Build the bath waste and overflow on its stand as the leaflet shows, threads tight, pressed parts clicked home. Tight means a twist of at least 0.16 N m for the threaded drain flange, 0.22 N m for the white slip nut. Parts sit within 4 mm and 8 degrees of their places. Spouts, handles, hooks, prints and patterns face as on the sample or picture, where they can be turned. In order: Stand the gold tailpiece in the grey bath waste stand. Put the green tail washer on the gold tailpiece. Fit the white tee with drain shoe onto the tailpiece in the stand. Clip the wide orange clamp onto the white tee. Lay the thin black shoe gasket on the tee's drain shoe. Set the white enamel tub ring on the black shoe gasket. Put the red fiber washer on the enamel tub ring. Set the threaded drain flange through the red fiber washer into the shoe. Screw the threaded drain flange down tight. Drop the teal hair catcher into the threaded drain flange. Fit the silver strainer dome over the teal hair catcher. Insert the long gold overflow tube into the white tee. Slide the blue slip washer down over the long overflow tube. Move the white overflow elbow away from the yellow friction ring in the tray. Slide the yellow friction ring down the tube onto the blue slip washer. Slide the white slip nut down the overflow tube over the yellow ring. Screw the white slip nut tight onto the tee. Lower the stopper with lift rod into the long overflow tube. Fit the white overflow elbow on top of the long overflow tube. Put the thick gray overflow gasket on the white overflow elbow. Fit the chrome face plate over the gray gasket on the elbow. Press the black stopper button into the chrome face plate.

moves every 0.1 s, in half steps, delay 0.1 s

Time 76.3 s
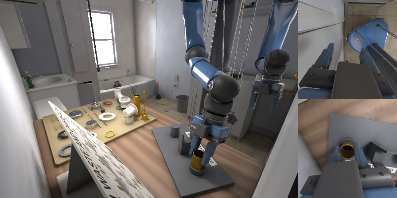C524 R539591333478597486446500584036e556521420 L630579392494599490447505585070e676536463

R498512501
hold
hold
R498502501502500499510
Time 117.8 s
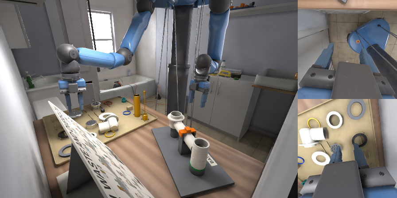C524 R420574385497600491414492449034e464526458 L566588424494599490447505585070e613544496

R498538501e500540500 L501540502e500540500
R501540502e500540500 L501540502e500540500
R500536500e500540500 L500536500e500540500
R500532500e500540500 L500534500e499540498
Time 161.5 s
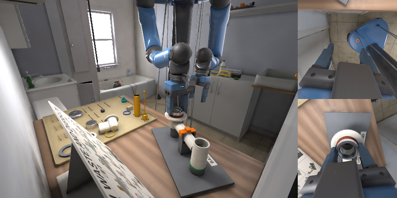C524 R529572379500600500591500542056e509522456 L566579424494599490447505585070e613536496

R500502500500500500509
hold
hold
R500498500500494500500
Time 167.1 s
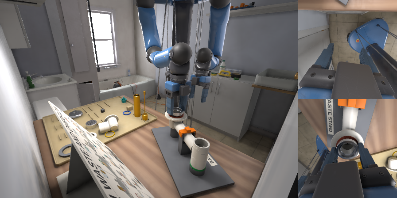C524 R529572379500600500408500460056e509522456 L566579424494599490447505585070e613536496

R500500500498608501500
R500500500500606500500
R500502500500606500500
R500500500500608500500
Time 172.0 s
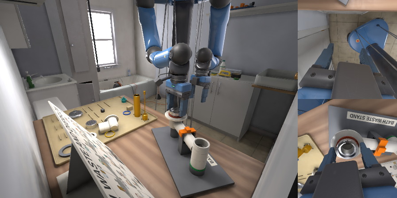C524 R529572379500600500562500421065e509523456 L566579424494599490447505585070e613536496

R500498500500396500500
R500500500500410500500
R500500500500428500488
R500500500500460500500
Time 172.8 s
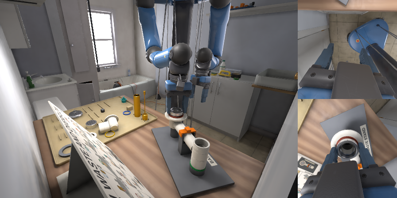C524 R529572379500600500600500505057e509522456 L566579424494599490447505585070e613536496

R500500500500504500500
R500500500500530500495
R500502500500560500500
R500502500500582500500
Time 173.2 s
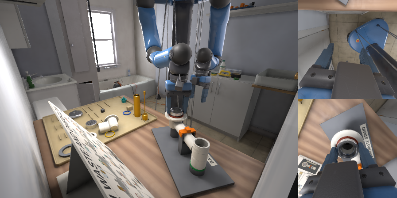C524 R529572379500600500600500495057e509522456 L566579424494599490447505585070e613536496

R500502500500598500500
R500502500500606500500
R500502500498608501500
R500502500498606501500
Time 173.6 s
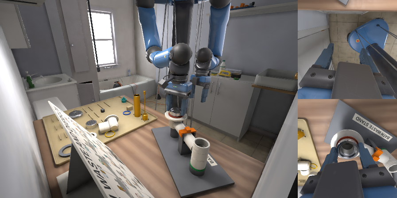C524 R528573379500600500572500430057e509522456 L566579424494599490447505585070e613536496

R500502500499606498500
R500502500499608498500
R500502500500608500500
R500502500500606500500
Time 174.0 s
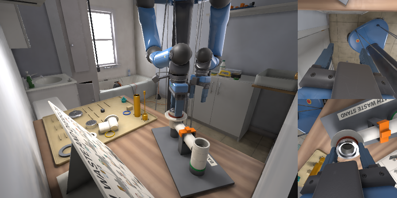C524 R528573379500600500497500400057e509522456 L566579424494599490447505585070e613536496

R500502500498606501500
R500502500498608501500
R500502500500608500500
R500502500500606500500
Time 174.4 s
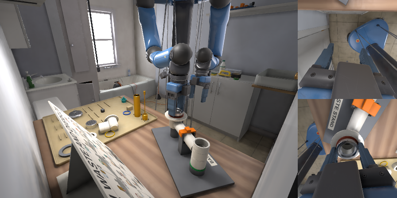C524 R529573379500600500425500434057e509522456 L566579424494599490447505585070e613536496

R500502500498606501500
R500502500498608501500
R500502500500608500500
R500502500500606500500
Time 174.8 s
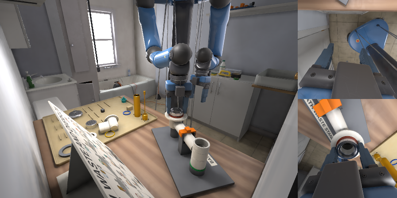C524 R529573379500600500401500510057e509522456 L566579424494599490447505585070e613536496

R500502500500606500500
R500502500500606500500
R500502500500608500500
R500502500500608500500
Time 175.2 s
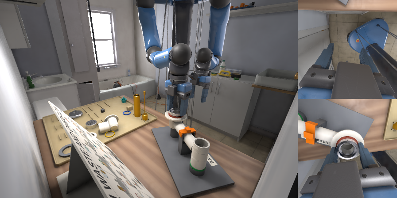C524 R529573379500600500440500580057e509523456 L566579424494599490447505585070e613536496

R500502500500606500500
R500502500500606500500
R500502500500606500500
R500502500500608500500
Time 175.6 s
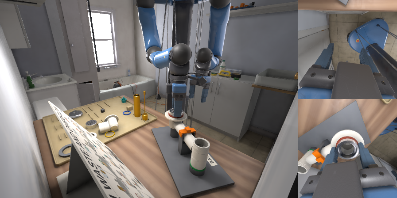C524 R529573379500600500518500598057e509523456 L566579424494599490447505585070e613536496

R500502500500604500500
R500502500500590500500
R500500500500572500500
R500500500500542500500
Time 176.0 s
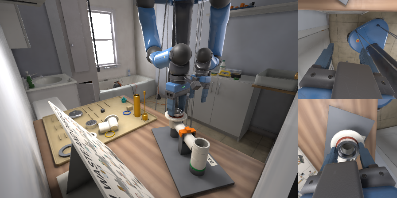C524 R529573379500600500581500558057e509523456 L566579424494599490447505585070e613536496

hold
hold
R500500500500500500510
R500500500500500500509
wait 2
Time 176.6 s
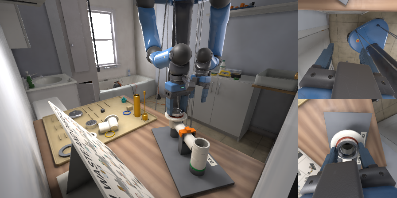C524 R529573379500600500591500542057e509523456 L566579424494599490447505585070e613536496

hold
hold
R500500500500494500500
R501500502500470500500
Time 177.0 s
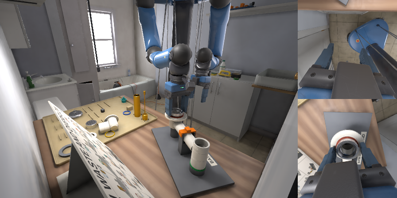C524 R529573379500600500591500542066e509523456 L566579424494599490447505585070e613536496

R501498502500442500500
R500498500500416500500
R500500500500400500500
R500500500500396500500
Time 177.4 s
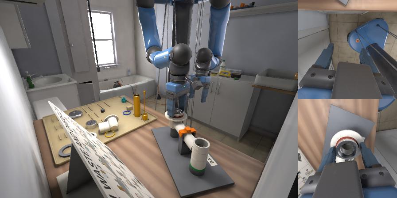C524 R529573379500600500566500575066e509523456 L566579424494599490447505585070e613536496

R500500500500394500500
R500498500500394500500
R500498503500394500500
R500500503500392500500
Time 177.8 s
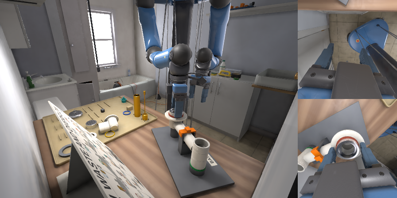C524 R529573379500600500491500600066e509523456 L566579424494599490447505585070e613536496

R500500500501392502500
R500500500501394502500
R500500500500394500500
R498500501500392500500
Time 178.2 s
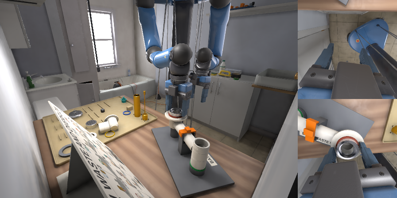C524 R529573379500600500420500561066e509522456 L566579424494599490447505585070e613536496

R498498501500392500500
R500500500500394500500
R500500500500394500500
R500498500500394500500
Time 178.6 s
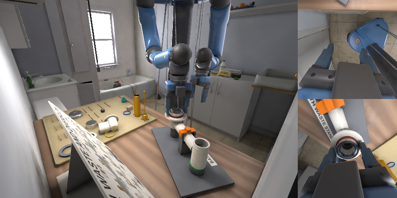C524 R529573379500600500402500483066e509523456 L566579424494599490447505585070e613536496

R500500500501394502500
R500500500501392502500
R500498500500392500500
R500498500500394500500
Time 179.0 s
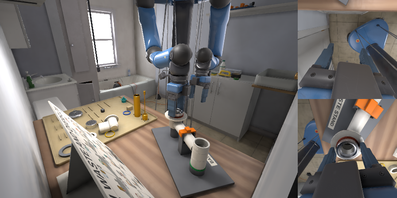C524 R529573379499600500446500416066e509522456 L566579424494599490447505585070e613536496

R500500500500394500500
R500500500500394500500
R500500500500394500500
R500500500500394500500
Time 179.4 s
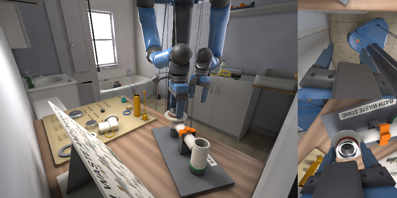C524 R529573379500600500525500403066e509523456 L566579424494599490447505585070e613536496

R500500500500392500500
R500500500500392500500
R500500500500396500500
R500498500500410500500
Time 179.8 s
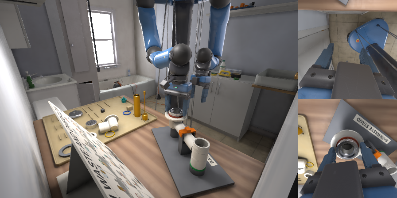C524 R529573379500600500588500453066e509523456 L566579424494599490447505585070e613536496

R500498500500428500487
R500500500500460500500
R500500500500488500500
hold
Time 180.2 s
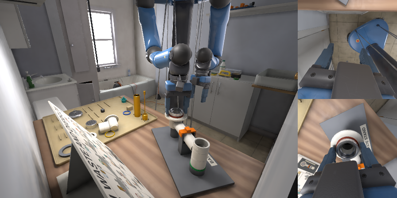C524 R529573379500600500600500504066e509523456 L566579424494599490447505585070e613536496

hold
hold
R500500500500504500500
R500500500500530500495
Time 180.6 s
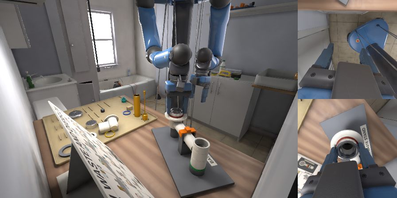C524 R529573379500600500600500505057e509523456 L566579424494599490447505585070e613536496

R500500500500560500500
R500500500500584500500
R500500500500598500500
R500500500500604500500
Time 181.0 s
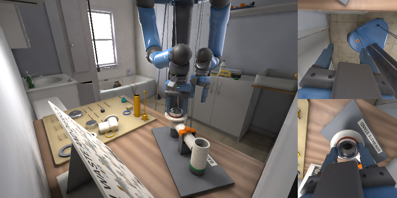C524 R529573379500600500593500464057e509522456 L566579424494599490447505585070e613536496

R500500500500608500500
R500500500500608500500
R500500500500606500500
R500500500500606500500
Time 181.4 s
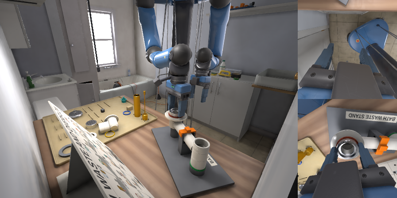C524 R528573379500600500538500407057e509522456 L566579424494599490447505585070e613536496

R500500500498606501500
R500500500498608501500
R500500500500608500500
R500500500500606500500
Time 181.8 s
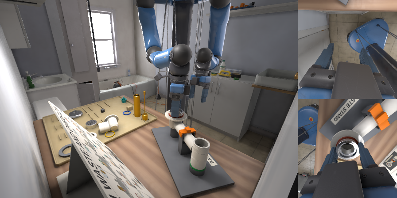C524 R529573379499600500458500409057e509522456 L566579424494599490447505585070e613536496

R500500500498606501500
R500500500498608501500
R500500500500608500500
R500500500500606500500
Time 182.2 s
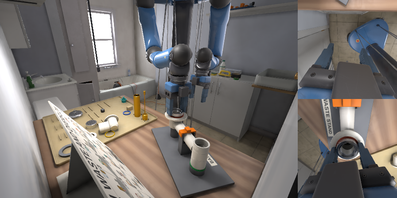C524 R529573379500600500405500470057e509522456 L566579424494599490447505585070e613536496

R500500500498606501500
R500500500498608501500
R500500500500608500500
R500500500500606500500
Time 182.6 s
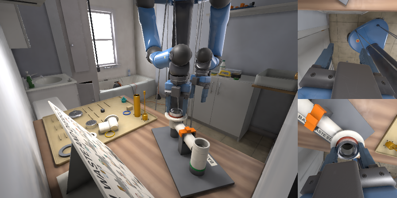C524 R529573379500600500413500550057e509523456 L566579424494599490447505585070e613536496

R500500500500606500500
R500500500500606500500
R500500500500606500500
R500500500500608500500
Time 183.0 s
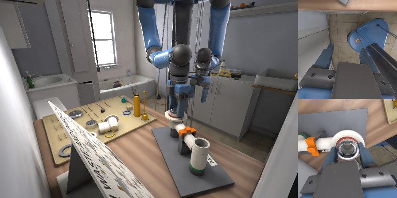C524 R529573379500600500477500597057e509523456 L566579424494599490447505585070e613536496

R500500500500608500500
R500500500500606500500
R500500500500604500500
R500500500500592500500
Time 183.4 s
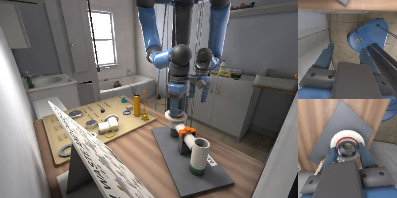C524 R529574379500600500556500583057e509522456 L566579424494599490447505585070e613536496

R500500500500572500500
R500500500500540500500
R500500500500514500500
hold
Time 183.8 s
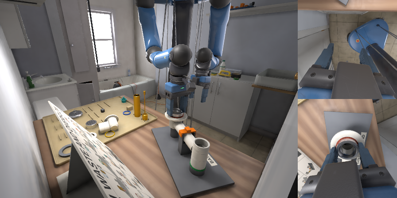C524 R529574379500600500590500543057e509522456 L566579424494599490447505585070e613536496

hold
R500500500500498500510
R500500500500498500509
hold
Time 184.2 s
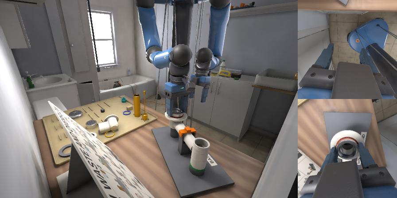C524 R529574379500600500591500542057e509522456 L566579424494599490447505585070e613536496

hold
hold
hold
R500500500500496500500
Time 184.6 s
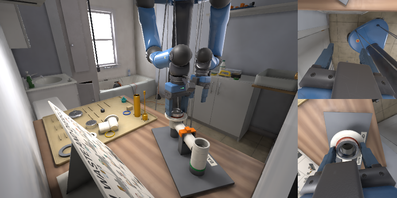C524 R529574378500600500591500542066e509522456 L566579424494599490447505585070e613536496

R501498502500472500500
R501498502500444500500
R498500501500420500500
R498500501500406500500
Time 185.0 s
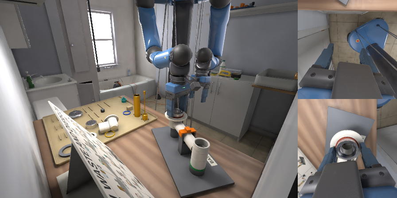C524 R529574379500600500574500568066e509522456 L566579424494599490447505585070e613536496

R500498500500400500500
R500498500500398500500
R500500500500398500500
R501500502500398500500
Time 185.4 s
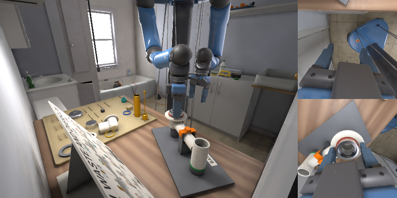C524 R529573379500600500506500600066e509523456 L566579424494599490447505585070e613536496

R501500502500398500500
R500498500500398500500
R500498500500398500500
R500500500500398500500
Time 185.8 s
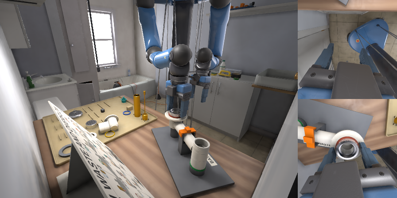C524 R529573379500600500433500574066e509523456 L566579424494599490447505585070e613536496

R498500501501398502500
R498500501501398502500
R500498500500398500500
R500500500500398500500
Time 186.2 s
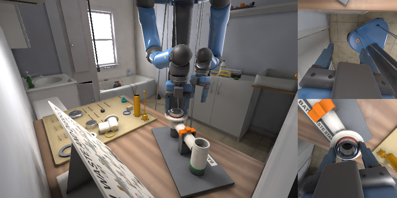C524 R529574379500600500400500505066e509523456 L566579424494599490447505585070e613536496

R500500500500398500500
R500500500500398500500
R500498500500398500500
R500498500501398502500
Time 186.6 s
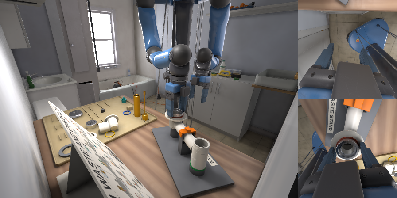C524 R529574379500600500426500433066e509523456 L566579424494599490447505585070e613536496

R500500500501398502500
R500500500500398500500
R500500500500398500500
R500500500500400500500
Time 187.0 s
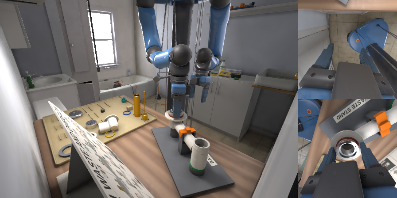C524 R529574379500600500496500400066e509523456 L566579424494599490447505585070e613536496

R500498500500412500500
R500498500500432500485
R500500500500462500500
R500500500500488500500
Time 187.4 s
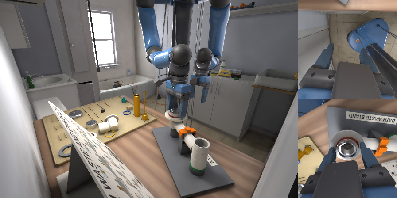C524 R529573379500600500553500415066e509523456 L566579424494599490447505585070e613536496

hold
hold
hold
R500500500500504500500
R500500500500530500490
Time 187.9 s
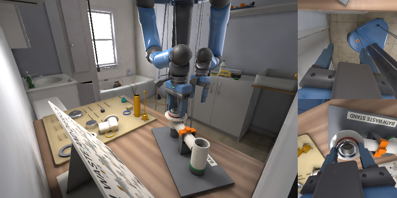C524 R529574379500600500554500416057e509523456 L566579424494599490447505585070e613536496

R500500500500560500500
R498500501500582500500
R498500501500598500500
R500500500500606500500
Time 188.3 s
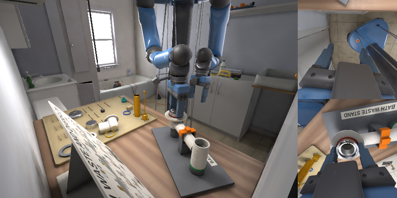C524 R529574379500600500517500401057e509523456 L566579424494599490447505585070e613536496

R499502498498610501500
R499502498498612501500
R499502496497612500500
R498502494496614501500
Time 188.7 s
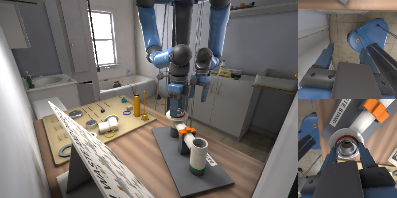C524 R529573380500600501442501419058e509522456 L566579425494599490447505585070e613536496

R499502496497610502500
R496502495497610502490
R495500496498610501490
R494502499500596503490
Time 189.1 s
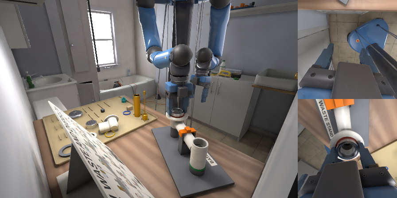C524 R529574379501600500401501487058e509522456 L566579424494599490447505585070e613536496

R494502499500578503500
R494500499500548503500
hold
R497500502
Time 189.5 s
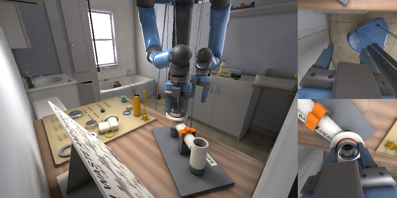C524 R529574379501600500409501541057e509523456 L566579424494599490447505585070e613536496

hold
hold
hold
R497500500501496502500
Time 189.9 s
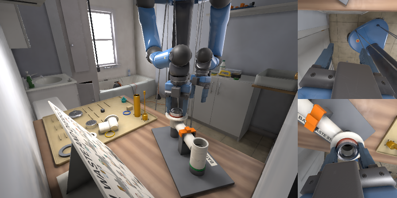C524 R529574379501600500409501541056e509523456 L566579424494599490447505585070e613536496

R497498500501492502510
R500498500
R503498500500496500500
hold
